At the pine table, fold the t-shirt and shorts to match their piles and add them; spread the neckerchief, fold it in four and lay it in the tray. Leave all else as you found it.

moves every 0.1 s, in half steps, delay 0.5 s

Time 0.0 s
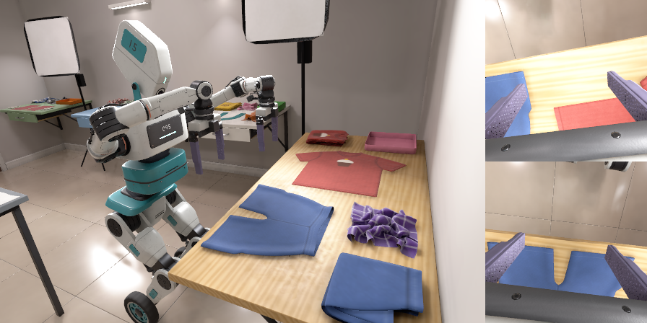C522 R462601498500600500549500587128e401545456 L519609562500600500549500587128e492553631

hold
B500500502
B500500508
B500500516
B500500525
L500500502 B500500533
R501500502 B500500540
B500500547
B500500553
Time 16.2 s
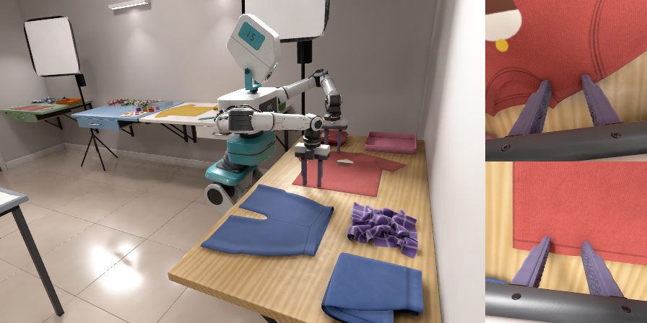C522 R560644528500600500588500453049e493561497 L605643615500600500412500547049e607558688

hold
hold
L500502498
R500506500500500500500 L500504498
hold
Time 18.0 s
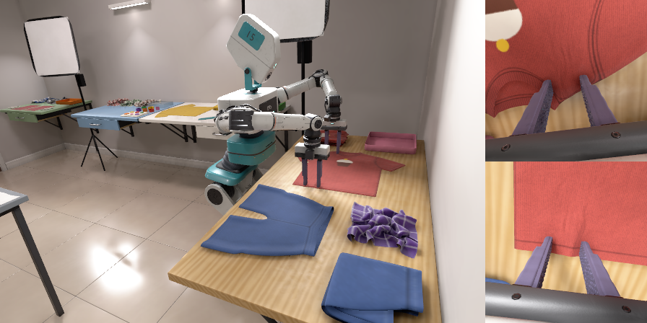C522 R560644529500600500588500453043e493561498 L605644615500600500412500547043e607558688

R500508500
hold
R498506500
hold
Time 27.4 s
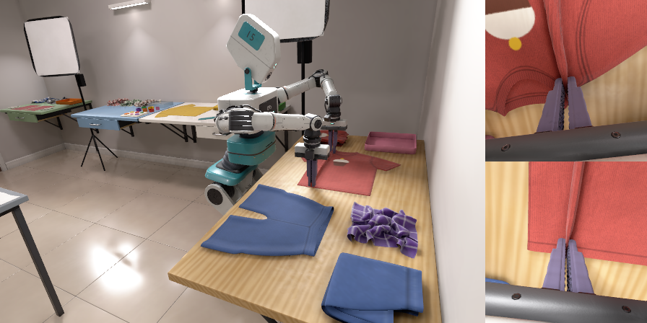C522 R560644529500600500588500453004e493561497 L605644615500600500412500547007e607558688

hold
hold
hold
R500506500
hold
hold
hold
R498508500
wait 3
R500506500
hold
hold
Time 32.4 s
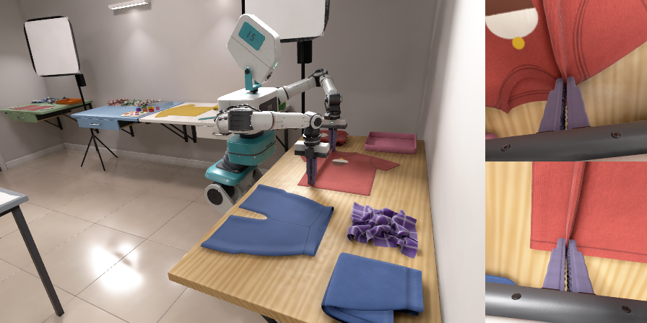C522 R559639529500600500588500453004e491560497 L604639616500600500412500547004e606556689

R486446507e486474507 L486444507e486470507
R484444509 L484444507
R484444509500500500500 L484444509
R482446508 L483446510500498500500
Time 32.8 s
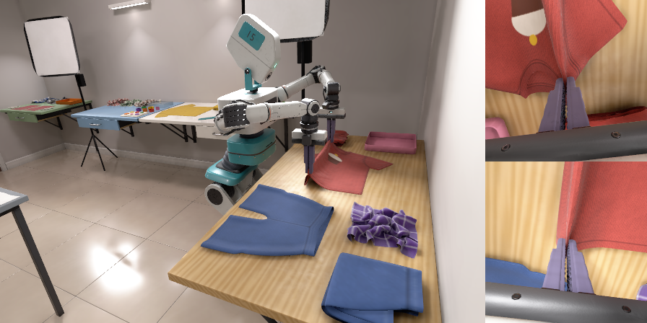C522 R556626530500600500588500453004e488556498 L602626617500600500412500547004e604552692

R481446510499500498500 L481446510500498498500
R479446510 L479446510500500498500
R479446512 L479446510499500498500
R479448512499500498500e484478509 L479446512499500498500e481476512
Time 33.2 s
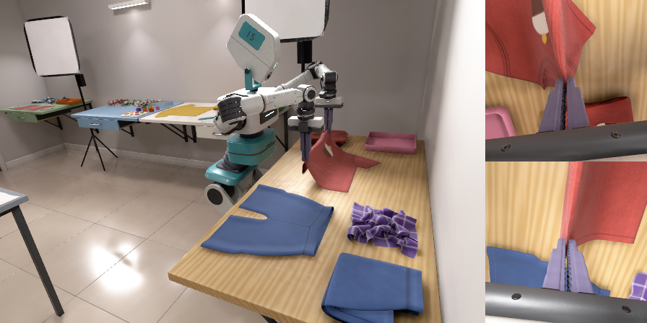C522 R554615531501600500588499453004e486552499 L599615618500600500412500547004e602547693

R476448513e481478510 L478448513e479474512
R475448513499500498500e484480509 L476448513499500498500
R477448511499500498500e484482509 L476448513499500496500
R475450513499500498500 L475450513499500496500
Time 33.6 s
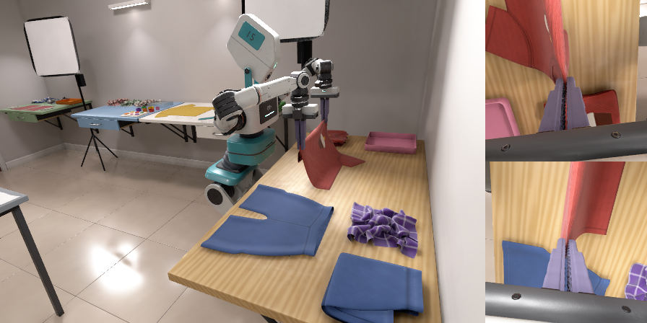C522 R549603534502600499588498453004e482548500 L595602620501600500411501547004e599543695

R474450515499500498500 L473450512499500498500
R474450516497500495500 L474450515499500498500
R472452516 L474450516497500495500
R470452516497500497500 L472452516497500495500
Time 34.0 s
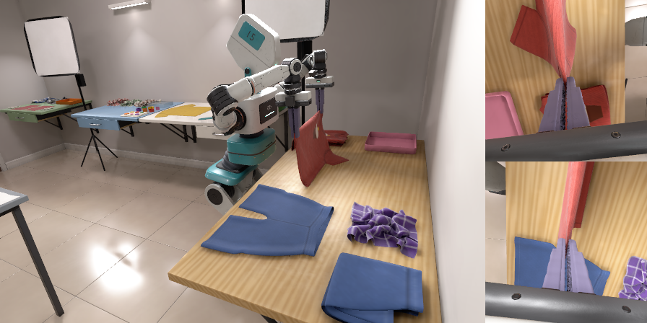C522 R543589537505600498588495453004e477543503 L589589624504600498412504547004e593536698

R472452516497500495500 L470454516499500496500
R472454516497500495500 L470454516499500496500
R469454518499500496500e480480514 L470454516497500495500
R467456517499500496500 L469456518497500495500
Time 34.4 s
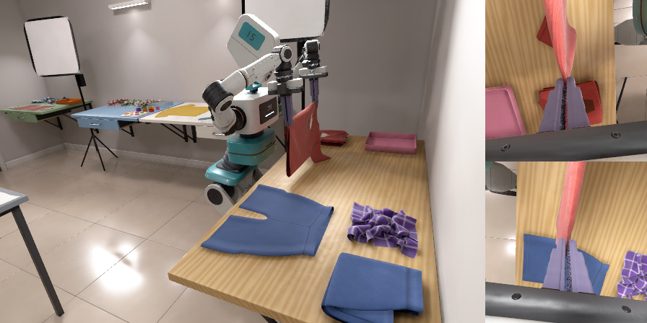C522 R537578540508600496588491454004e474540505 L583578627507600496412508546004e589532700

R470460516497500495500 L472460516497500495500e475482511
R475466513 L475466513
R481474510499502498500 L481476510499500498500
R488484507e490488510 L488484507
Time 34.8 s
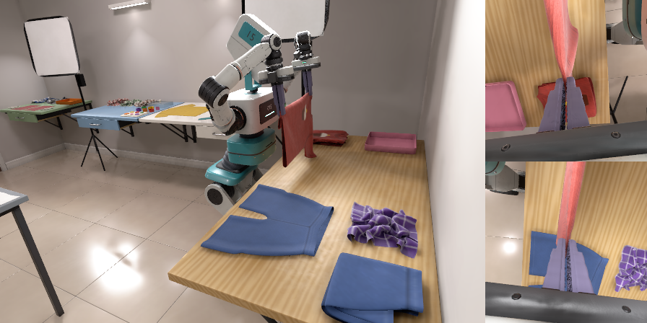C522 R531569543511599494588487454004e472537506 L577568630510599495412511546004e586529702

R495492505498500500500 L493492504
hold
hold
hold
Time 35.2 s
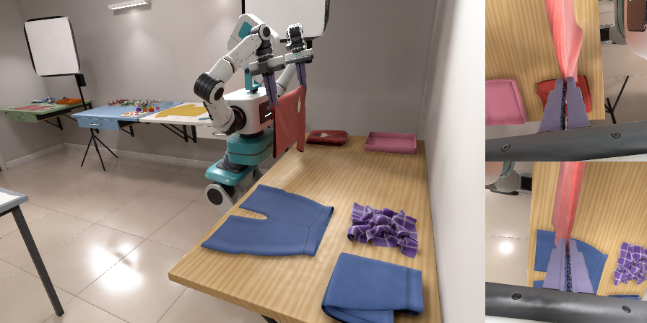C522 R525560547514599492587484454004e467533510 L571560633514599492413516546004e580525704

hold
hold
hold
hold
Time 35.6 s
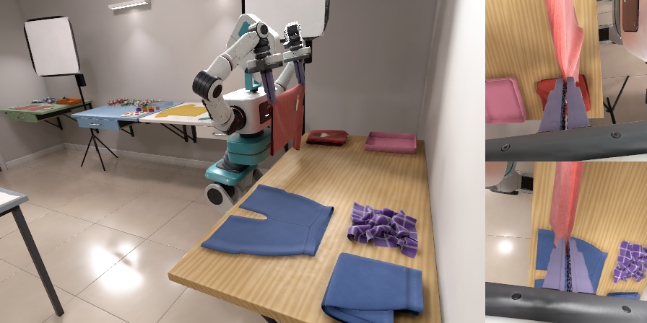C522 R524559547515599492587483454004e466532511 L570559634514599492413516546004e580525704

hold
hold
hold
hold
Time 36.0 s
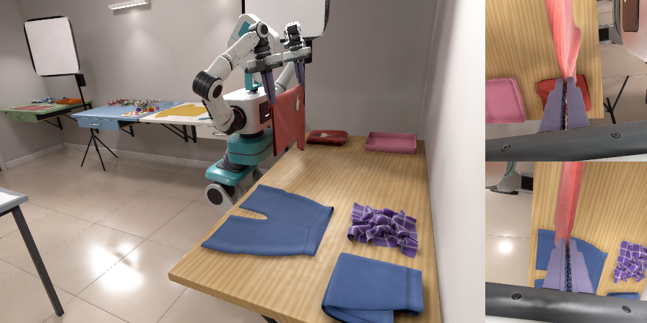C522 R524559547515599492587483454004e466532511 L570559634514599492413516546004e580525704

hold
R508510494 L509506496499500498500
R520520486 L519514490
R529526482 L526524485499500498500
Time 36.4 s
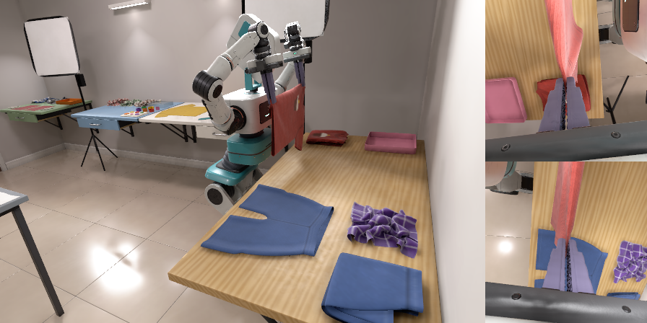C522 R524559547515599492587483454004e467532511 L570559634514599492413516546004e580525704

R533530481 L533530483
R533532481 L533532481
R533532481 L533534481
R533534481500500500500 L533534481500500500500e513512495
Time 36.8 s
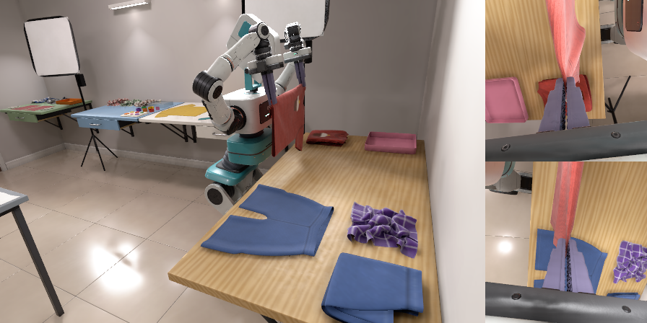C522 R526561546514599492587483454004e467533510 L572560633515599492413517546004e581525704

R533534481502500500500 L533534483500500502500e512512494
R533534483e512508494 L533534483
R533534483501500502500e512506494 L533534483501500502500
R531536482 L531534482
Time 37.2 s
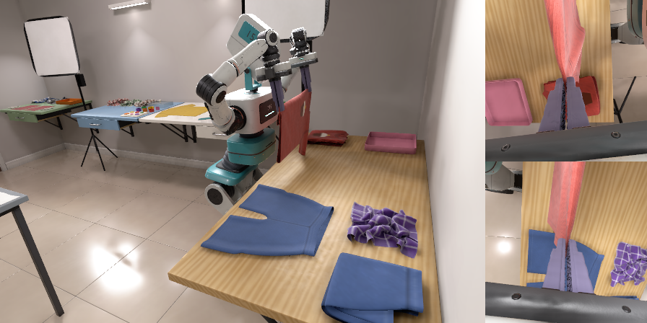C522 R533568542514599492587484454004e470536507 L579567629515598492413517546004e585529702

R531536482501500502500 L531534482501500502500
R531534482501500502500 L531534482501500502500
R531536482501500502500 L533536483501500502500
R529536482501500502500 L531536482501500502500
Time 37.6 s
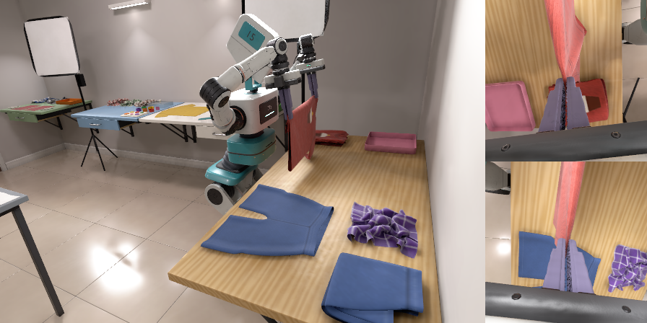C522 R541576538513599493587486454004e474538505 L586575625513599492413515546004e588531701

R528536484501500502500 L531536482501500502500
R530536484501500502500 L531534482501500502500
R531536482501500502500 L530534484501500504500
R529536482501500502500 L530536484
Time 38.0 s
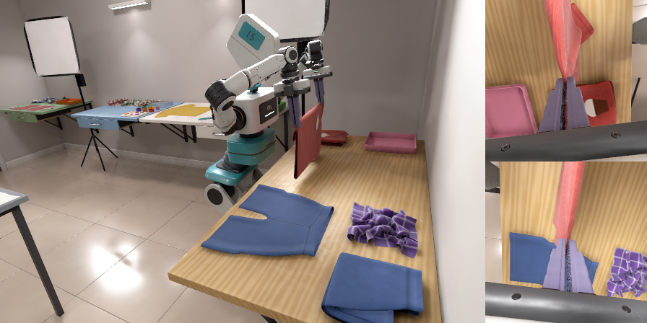C522 R548584534510599495588488453004e478541504 L593583621511599494412513546004e592535698

R530536484501500502500e520506501 L531536482501500502500
R530536484501500504500 L531536482501500502500e510508482
R531536482 L531536482501500502500
R529536482 L531534482
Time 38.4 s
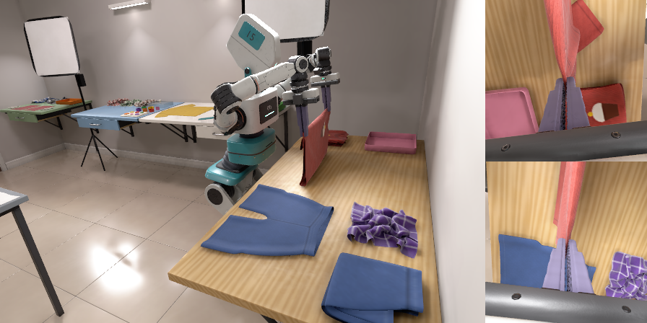C522 R554592530508600496588491453004e483544503 L600591617508600495412509547004e596538694

R531536482502500500500 L531534482501500502500
R531536482501500502500 L531536482
R531536482 L531536482
R530534484500500502500 L530534484500500500500
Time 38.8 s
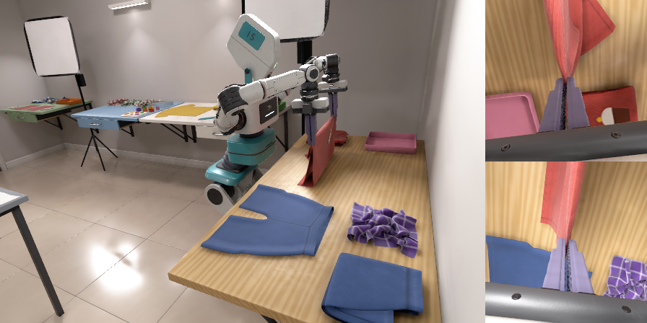C522 R561600526505600497588495453004e488545502 L607599613506600497412507547004e599541690

R531534482501500502500 L531534482501500502500
R531536482 L533536483
R531536482 L531536482500500502500
R531536482500500502500 L531534482500500502500
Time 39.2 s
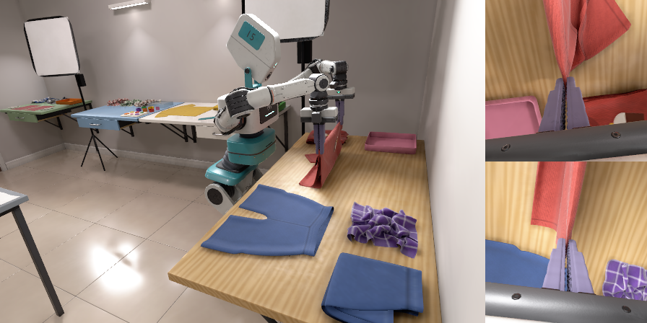C522 R568609522503600498588496453004e494549502 L614607609504600498412505547004e602545685

R531536482 L533536483
R531536482502500500500 L531536482502500500500
R531536482502500500500 L531534482
R531536482 L531536482500500500500
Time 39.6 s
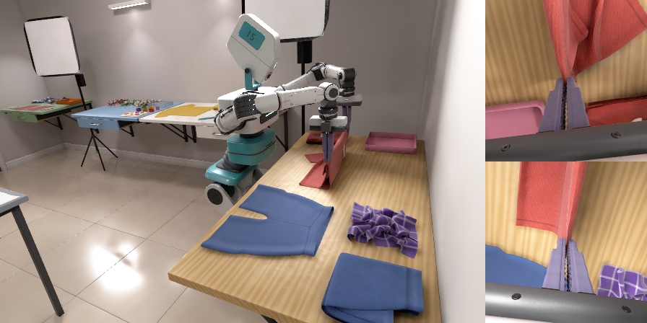C522 R575616519502600499588498453004e500552503 L621615605502600499412503547004e605549680

R530536484 L530538484
R530536484e530514511 L530536484
R531536482e530514513 L531536482500500500500e503516470
R529538482500500500500 L531536482
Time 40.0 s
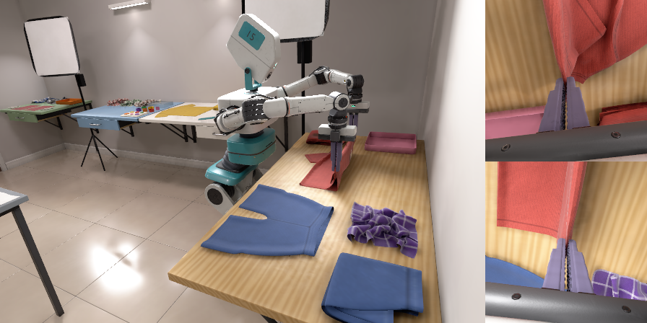C522 R581624515500600500588500453004e505555504 L627622602501600500412501547004e606553676

R529538482 L531536482
R526534485 L526534485
R523528489 L524528487
R517520490 L518520492
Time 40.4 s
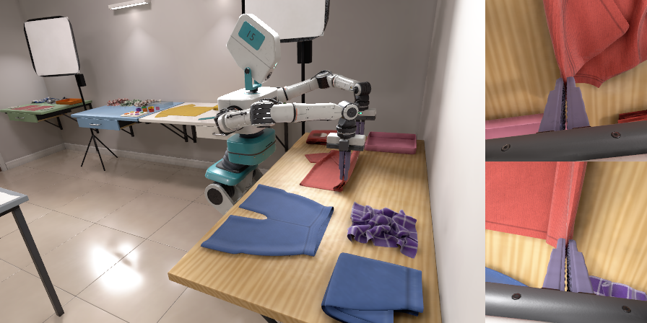C522 R588633511500600500588500453004e514560506 L634631598500600500412500547004e608558668

R512514493 L512514494
R507506497 L505508497
L502502499
hold
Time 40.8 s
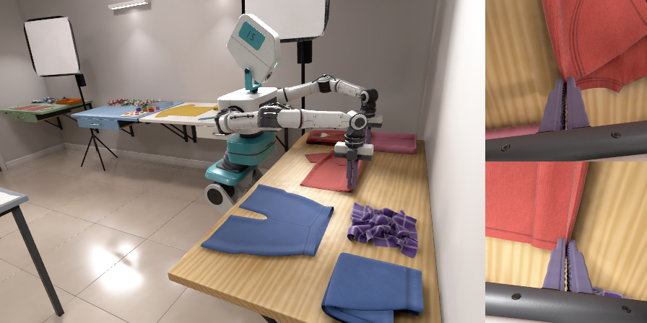C522 R594640508500600501588500453004e520565509 L640639594500600500412501547004e608563662

hold
hold
R500502500500500500532 L500500500500500500532
hold
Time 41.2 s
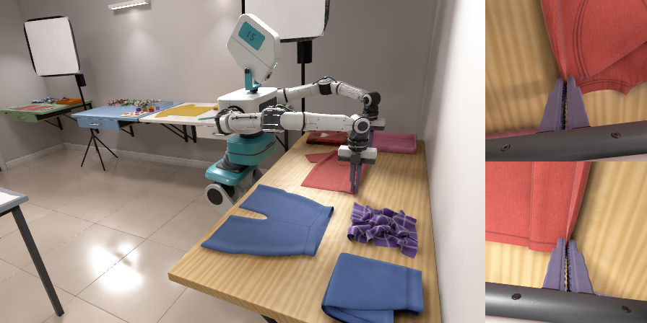C522 R596642507500600500588500453004e521566510 L642641593501600500412501547004e608565661

hold
hold
hold
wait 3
R502482499 L503484497
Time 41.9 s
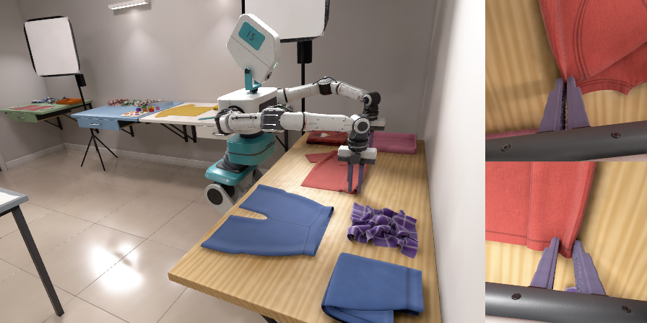C522 R596642507500600500588500453036e521566510 L642641593501600500412501547011e608565661

R502462499 L507466496
R504444499 L505450497
R500438500500502502500 L498444500
R484450509 L474452506
R469468519 L448466513
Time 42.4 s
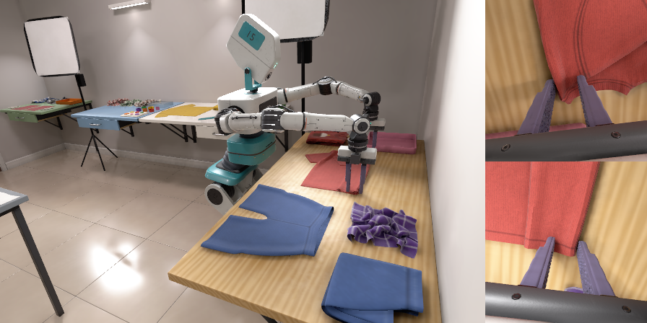C522 R596642507500600500588500453036e521566510 L642640593501600500412501547036e608564660

R460482524 L434476518
R458488523 L432484519
R456492523e457482480 L432492519e494476536
R455494525500500500500 L432494519
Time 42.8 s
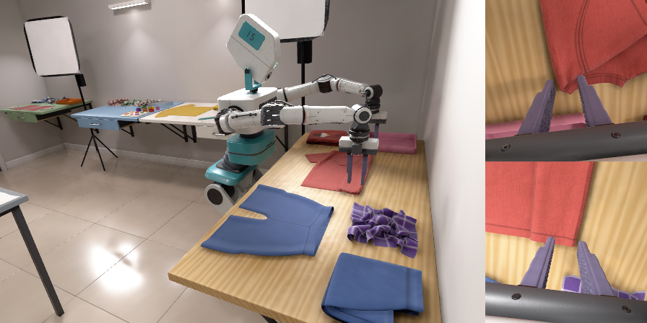C522 R596630507499600500588501453036e520561511 L642629593501600499412501547036e607559661

R455496527 L430496519
R457498527 L430498517
R457502525 L431502515
R455504525502500500497 L431506515
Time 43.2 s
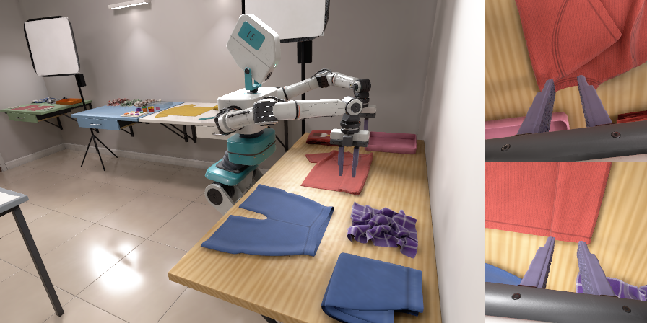C522 R587626512500600500588500453036e511557506 L628625597501600499412502547036e606554671

R455510527 L431510515
R457514527 L432514517
R457516525 L433518515e495490503
R457518525 L433522513500502502500
